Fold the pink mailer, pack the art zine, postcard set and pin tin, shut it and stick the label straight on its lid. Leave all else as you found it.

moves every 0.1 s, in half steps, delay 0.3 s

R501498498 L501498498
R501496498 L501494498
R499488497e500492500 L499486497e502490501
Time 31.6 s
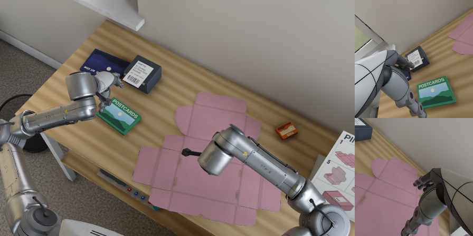C560 R543788380500600500538500593104t509490633i525612635m507613635r489613631e608748314 L451784431500600500462500408104t509510633i525388635m507387635r489387631e369780385

R499476497e500480500 L499476497e502478501
R499464497e500468500 L500466496e502468501
R502456496e500462500 L500456496e505462503
R501448498e499456502 L501446498e506456505
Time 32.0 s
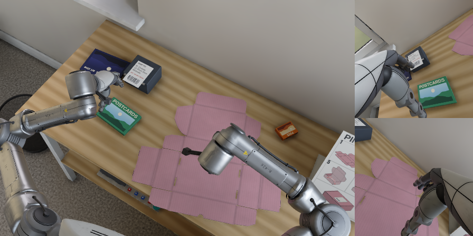C560 R543785381500600500538500593104t509490633i525612635m507613635r489613631e608746314 L451781431500600500462500408104t509510633i525388635m507387635r489387631e369778385

R499456497e499462502 L501454498e505460503
R499458497e499462502 L501458498e504460502
R501458498e500462500 L501458498e504460502
R501460498e500464500 L499458497e502462501
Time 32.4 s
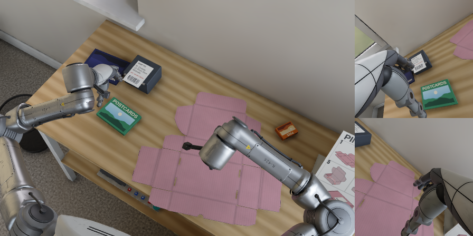C560 R543775380500600500538500593104t509490633i525612635m507613635r489613631e608737314 L451771431500600500462500407104t509510633i525388635m507387635r489387631e369769385

R499460497e500464500 L500458496e504462502
R499460497e500466500 L502460496e504464502
R502462496e500466500 L501462498e504466502
R502462496e500466500 L501462498e504466502
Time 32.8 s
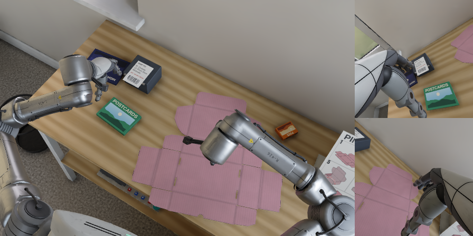C560 R542767381500600500538500593104t509490633i525612635m507613635r489613631e608728314 L451763431500600500462500408104t509510633i525388635m507387635r489387631e369760385

R499462497e499466502 L499462497e504466502
R499466497e499470502 L500464496e502468501
R501468498e500470500 L499466497e502468501
R501468498e500472500 L501468498e504470500
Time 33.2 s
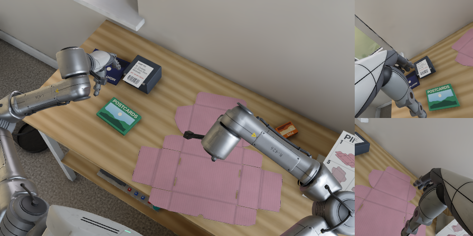C560 R543759380500600500538500593104t509490633i525612635m507613635r489613631e608720314 L451755431500600500462500408104t509510633i525388635m507387635r489387631e369752385

R501462498e499466502 L501460498e504464500
R500454496e500458500 L502454496e504458502
R500454496e500458500 L500454496e504458502
R499454497e499460502 L500454496e504458502
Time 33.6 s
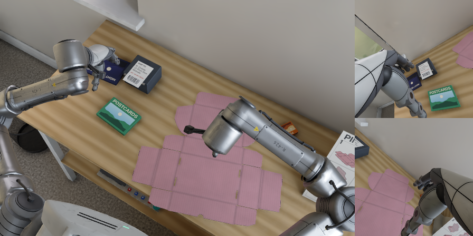C560 R543751381500600500538500593104t509490633i525612635m507613635r489613631e608713314 L451747431500600500462500408104t509510633i525388635m507387635r489387631e369744385

R499458497e499460502 L501456498e504458502
R501462498e500462500 L501462498e502462501
R501472498e500472500 L499472497e501470498
R501482498e500484500 L499482497e501482498
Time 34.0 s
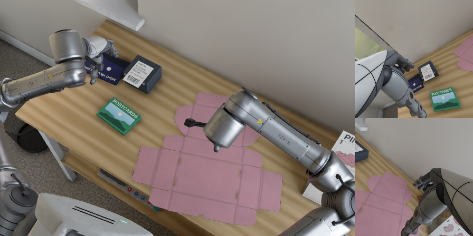C560 R542742380500600500538500593104t509490633i525612635m507613635r489613631e608703314 L451738431500600500462500408104t509510633i525388635m507387635r489387631e369735385

hold
hold
hold
B498507492
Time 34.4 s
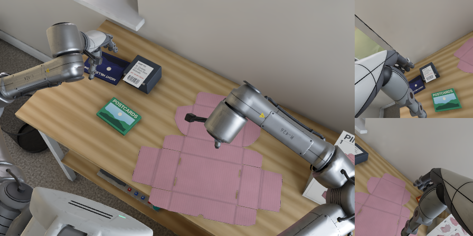C560 R543738381500600500538500593104t509490633i525612635m507613635r489613631e608698314 L451734431500600500462500408104t509510633i525388635m507387635r489387631e369730385

B495521478
R496496495 B492534464
B491538459
B492533464
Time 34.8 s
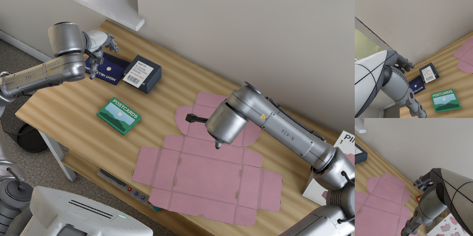C560 R544738379500600500541500591104t509490633i525612635m507613635r489613631e606698310 L454734432500600500459500409104t509510633i525388635m507387635r489387631e368730388

B495520479
hold
hold
hold
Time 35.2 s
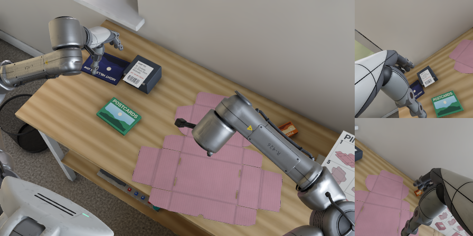C560 R538737373501600500549500587104t509490633i525612635m507613635r489613631e596698299 L453734435501600500450500413104t509510633i525388635m507387635r489387631e368730399

hold
hold
hold
hold
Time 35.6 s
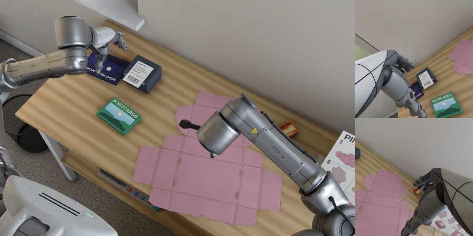C560 R541738373500600500550500587104t509490633i525612635m507613635r489613631e597698298 L456734435500600500450500413104t509510633i525388635m507387635r489387631e368730400

R504500497
hold
hold
R497498496
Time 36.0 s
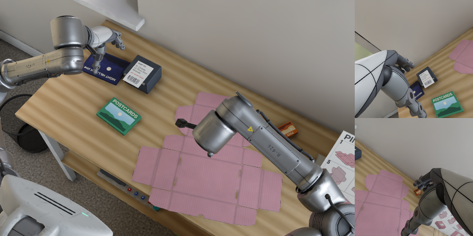C560 R540738373500600500549500587104t509490633i525612635m507613635r489613631e596698299 L455734435500600500450500413104t509510633i525388635m507387635r489387631e368730399

R490502497501500507500
R476508499500502518500e499510502
R462514499498504530500e498518504
R446516499499508542500e503526499
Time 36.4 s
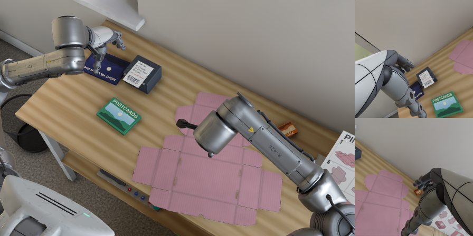C560 R539738373498600500549501587104t509490633i525612635m507613635r489613631e596699299 L455734435500600500450500413104t509510633i525388635m507387635r489387631e368730400

R433514499497512555500e503536499
R420508497494516569500e505540496
R411498499490522580500e505544491
R406482504485530591500e500554496
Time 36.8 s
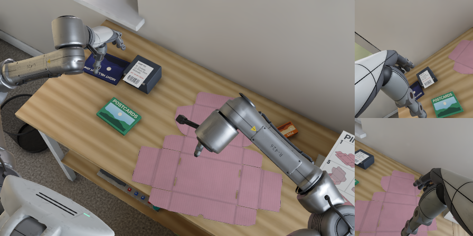C560 R524741373463593499551522583104t509490633i525612635m506613635r489613631e596704299 L455734435500600500450500413104t509510633i525388635m507387635r489387631e368730399

R410458513478538604500e499560493
R426440523470546615500e501570485
R453418539461554624500e497574483
R487408556450560632500e498576479
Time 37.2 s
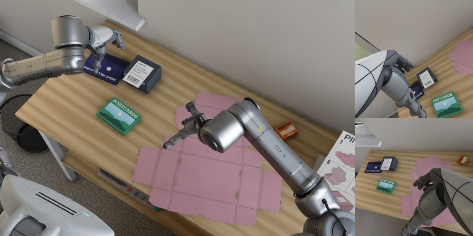C560 R504737375417556503543559568104t509490633i525612635m506613635r489613631e597714298 L455734435500600500450500413104t509510633i525388635m507387635r489387631e368731399

R531410575441564638500e494580477
R578424589436564642500e492582471
R613448591440562640500e489584469
R638482586443562633500e484586469
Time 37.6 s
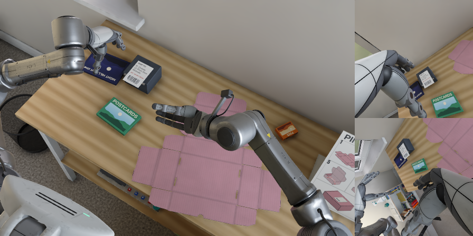C560 R502712391418466546476594526104t509490633i525612635m506613635r489613631e596727294 L455734435500600500450500413104t509510633i525388635m507387635r489387631e368730400

R658524577445564629500e481584468
R676574568442568627500
R682628548439570624500
R678664521438570621500e476572463
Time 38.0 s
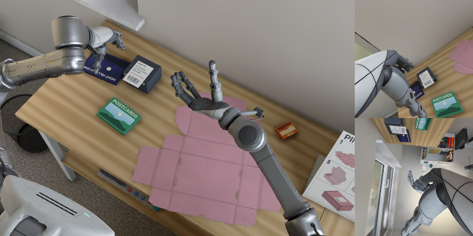C560 R531709410486449585417552518104t509490633i525612635m506613635r489613631e594742288 L455734435500600500450500413104t509510633i525388635m507387635r489387631e368730400

R661652497441564611500e487544469
R633602481450550598500e506500479
R610560473460542587500e519472485
R589546467464538578500e522464489
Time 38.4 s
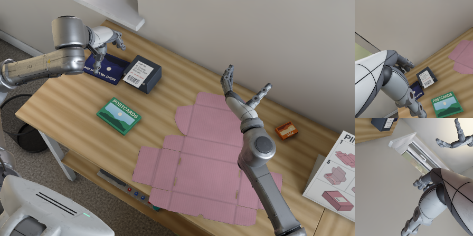C560 R571741417552510585416488553104t509490633i525612635m506613635r489613631e591754280 L455734435500600500450500413104t509510633i525388635m507387635r489387631e368730399

R569540461465536572500e521462490
R550538458465532568500e519464489
R539544455465530563500
R534570448463534560500
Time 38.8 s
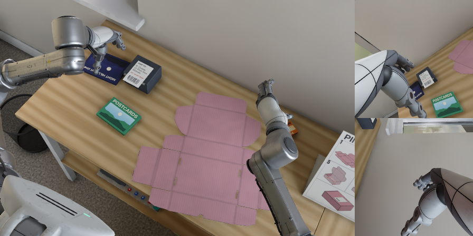C560 R593757409547568556455464582104t509490633i525612635m506613635r489613631e596748276 L455734435500600500450500413104t509510633i525388635m507387635r489387631e368730399

R530604437457536557500
R526630428454538555500
R516630425455536549500e490526493
R505610428459530540500e488528496
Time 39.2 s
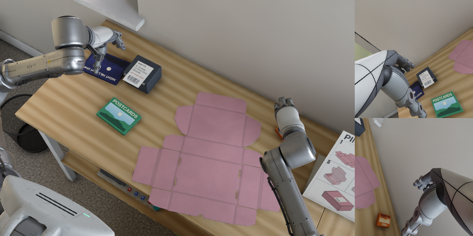C560 R598773397523593527487475596104t509490633i525612635m506613635r489613631e598744272 L455734435500600500450500413104t509510633i525388635m507387635r489387631e368730400

R500584439467524530500e491520500
R495558453475518523500e493514501
R494536468484512514500
R497514485492504507500
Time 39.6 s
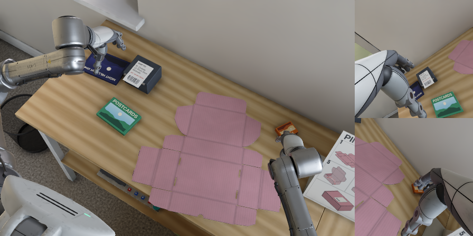C560 R599798381495600496513505599104t509490633i525612635m506613635r489613631e596749270 L456734435500600500450500413104t509510633i525388635m507387635r489387631e368730400

hold
hold
hold
R499498497
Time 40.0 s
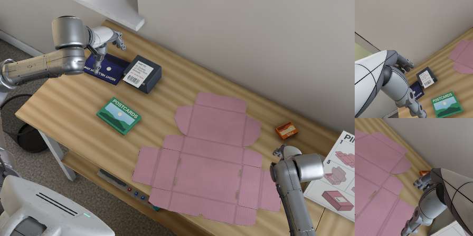C560 R598803377487598488518514597104t509490633i525612635m506613635r489613631e596750269 L455734435500600500450500413104t509510633i525388635m507387635r489387631e368730399

hold
R497496496
R497496496
hold
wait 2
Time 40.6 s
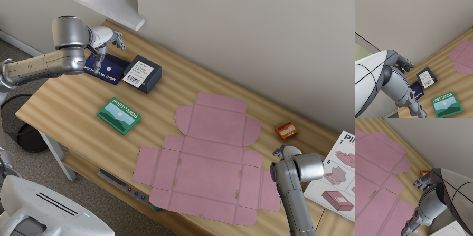C560 R598803376487598488518514597104t509490633i525612635m506613635r489613631e596750269 L455734435500600500450500413104t509510633i525388635m507387635r489387631e368730399

L501506498
L509524500498498499500e513522500
L519550498496494500500e528550498
L531578496496492500500e544576493
L542602488494490499500e551596484
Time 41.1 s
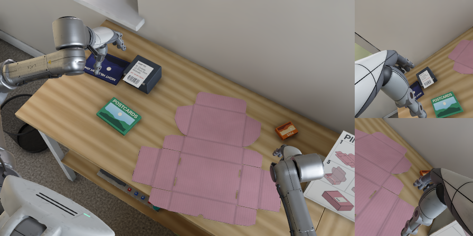C560 R598803376487598488518514597104t509490633i525612635m506613635r489613631e596750269 L456736435500600499451500413104t509510633i525388635m507387635r489387631e369732399

L549622475494486499500e560612470
L554634460494484499500e568622456
L559638442492484498500e574628439
L560634427492484498500e575624424
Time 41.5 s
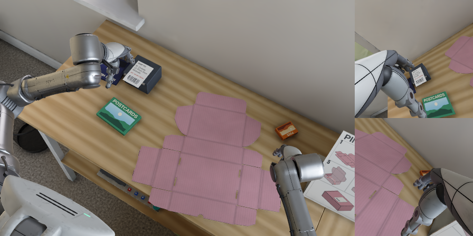C560 R598803377487598488518514597104t509490633i525612635m506613635r489613631e596750269 L466761432501600494460495409104t509510633i525388635m506387635r489387631e379752396

L558622417494484499500e574614412
L555606409494484499500e573602405
L548586410495484497500e566584406
L543566416495486497500e556566412
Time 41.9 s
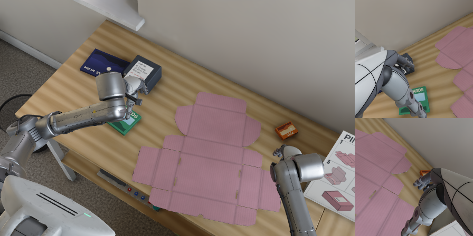C560 R598803376487598488518514597104t509490633i525612635m506613635r489613631e596750269 L478786418504599488470490405104t509510633i525388635m506387635r489387631e394778380

L533546431496488498500e546546427
L522530448498492499500e534530448
L511516470498496499500e519516472
hold
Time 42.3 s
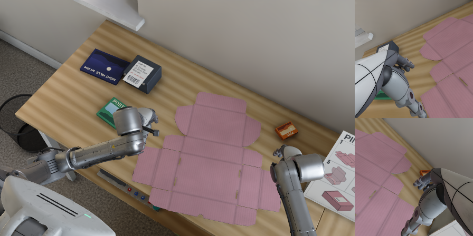C560 R598803376487598488518514597104t509490633i525612635m506613635r489613631e596750269 L487801401507599485480487403104t509510633i525388635m506387635r489387631e406793361

hold
hold
hold
hold
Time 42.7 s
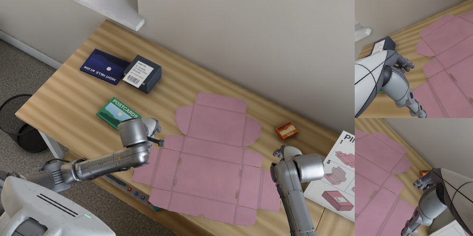C560 R598803376487598488518514597104t509490633i525612635m506613635r489613631e596750269 L489803397508598484482486403104t509510633i525388635m507387635r489387631e408796357

L495496497
hold
hold
hold
R496512500t500501500i500499500r500498500 L498514504t500497501i500503501m500503500r500504500
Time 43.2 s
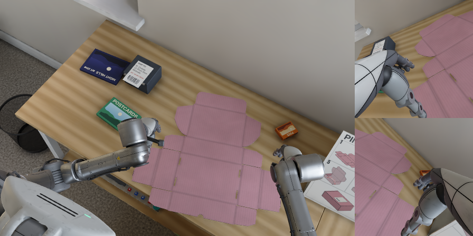C560 R598803376487598488518514597104t509490633i525612635m506613635r489613631e596750269 L489803397508598484482486403104t509510633i525388635m507387635r489387631e408796357

R496528500t500507502i500496501m500498500 L501530507t501493501i500507501m500507500r500507500
R496538500t500501500i500499500r500499500 L500540509t502490500i500510500m500510500r500509500
R493540501 L500544509t502490500i500510499m500511500r500510500
R493544501i500501500 L502544510t501491499i500509499m500511500r500510500
R493542501t500499500 L502544510t501491500i500509500m500510500r500511500
